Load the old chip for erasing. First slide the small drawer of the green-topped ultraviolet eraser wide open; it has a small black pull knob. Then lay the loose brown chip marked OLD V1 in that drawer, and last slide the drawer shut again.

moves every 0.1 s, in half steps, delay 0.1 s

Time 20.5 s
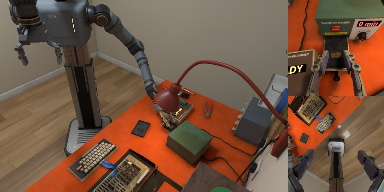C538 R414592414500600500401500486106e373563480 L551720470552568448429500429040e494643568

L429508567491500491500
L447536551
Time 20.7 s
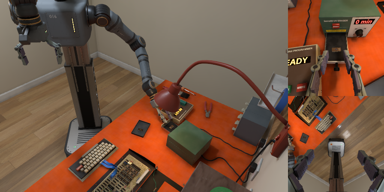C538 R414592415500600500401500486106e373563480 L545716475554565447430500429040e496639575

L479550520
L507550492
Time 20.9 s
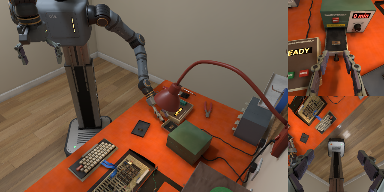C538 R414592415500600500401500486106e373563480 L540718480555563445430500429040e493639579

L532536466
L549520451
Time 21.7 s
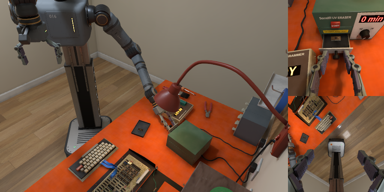C538 R414592415500600500401500486106e373563480 L552725468555563445429500429040e489649561

L534494465
L521494479
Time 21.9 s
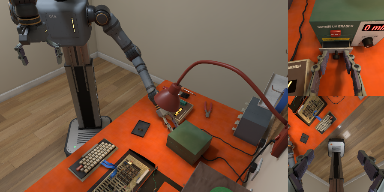C538 R414592414500600500401500486106e373563480 L557725463555563445429500429040e489649555

hold
L504494496
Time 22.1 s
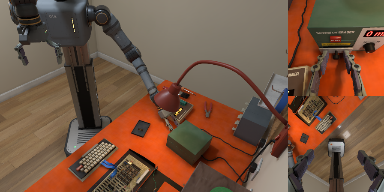C538 R414592414500600500401500486106e373563480 L560725461555563445429500429040e489649552

hold
hold
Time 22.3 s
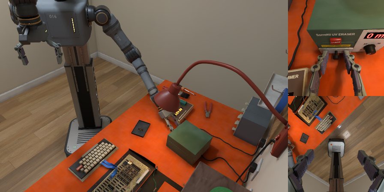C538 R414592415500600500401500486106e373563480 L560725460555563445429500429040e489649551

L500496500497500499500
hold
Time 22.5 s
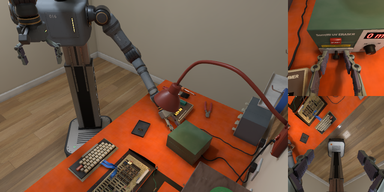C538 R414592415500600500401500486106e373563480 L560725460555563445429500429040e489649551

hold
hold
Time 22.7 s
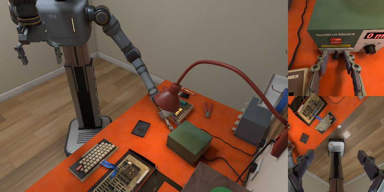C538 R414592415500600500401500486106e373563480 L560725460555562445429500429040e489649551

L494492505
L485486514
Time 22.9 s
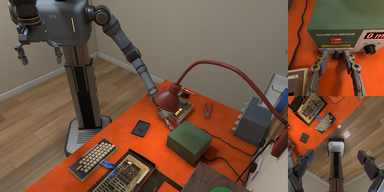C538 R414592415500600500401500486106e373563480 L560725460555562445429500429040e489649551

L469472531
L453460548500500500530
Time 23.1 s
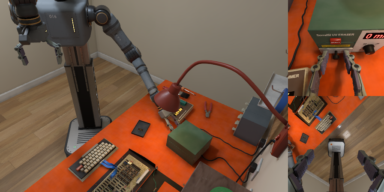C538 R414592415500600500401500486106e373563480 L560725460555562444429500429040e489649552

L441440561
L432428565
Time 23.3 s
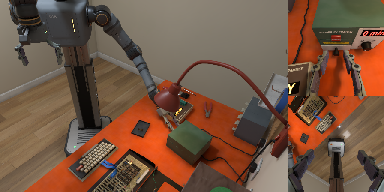C538 R414592414500600500401500486106e373563480 L556722464555562445429500429040e490648558

L432418565
L432418561500500500500
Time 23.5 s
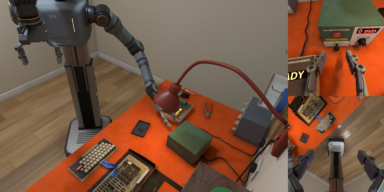C538 R414592415500600500401500486106e373563480 L553718468556562445429500429052e493645566

L442430549
L454446537
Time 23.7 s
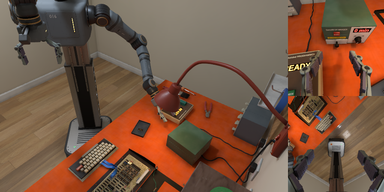C538 R414592415500600500401500486106e373563480 L547710474556562445429500429070e497638574

L471466523
hold
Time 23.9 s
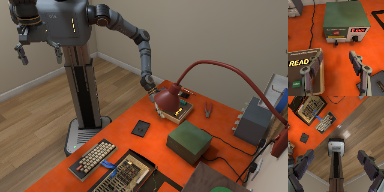C538 R414592415500600500401500486106e373563480 L544706476556562445429500429070e502630577

hold
L496494504
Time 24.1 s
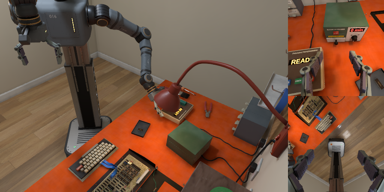C538 R414592415500600500401500486106e373563480 L543705477556562445429500429070e504627578

hold
hold
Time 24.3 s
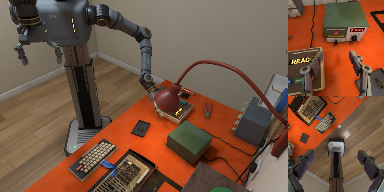C538 R414592415500600500401500486106e373563480 L543705477555562445429500429070e504626578

hold
hold
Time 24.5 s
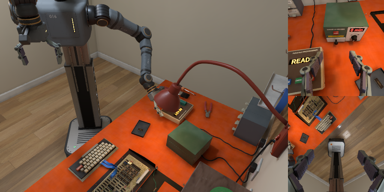C538 R414592415500600500401500486106e373563480 L543705477555562445429500429070e504626578

hold
hold
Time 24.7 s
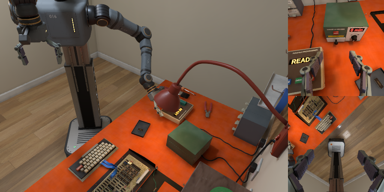C538 R414592415500600500401500486106e373563480 L543705477555562445429500429070e504626578

hold
hold
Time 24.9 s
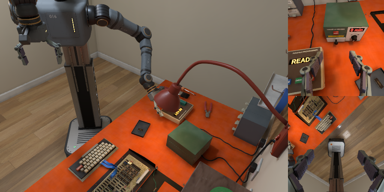C538 R414592415500600500401500486106e373563480 L543705477555562445429500429070e504626578

hold
hold
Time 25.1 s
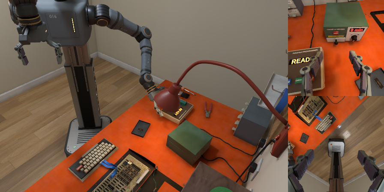C538 R414592415500600500401500486106e373563480 L543705477555562445429500429070e504626578

done
